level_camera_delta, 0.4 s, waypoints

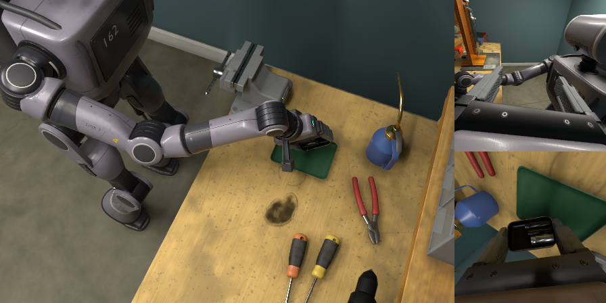R 211 941 544, 56 80 21, -82 57 2, 77. L 13 611 820, -64 7 -76, -76 6 65, 94. Camera 1901, 0 88 48, 100 0 0

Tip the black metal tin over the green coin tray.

R507510500529547517494 L500500500
